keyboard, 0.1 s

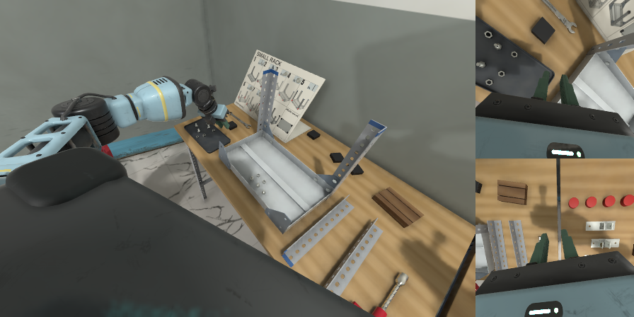R 533 339 25, 24 94 24, 72 -1 -69, 26. L -60 479 612, 36 89 29, 87 -20 -46, 22. Base. Head 28 49. Camera 576, 0 75 66, 100 0 0

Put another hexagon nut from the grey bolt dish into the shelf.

L> a12 f8 w15 i3
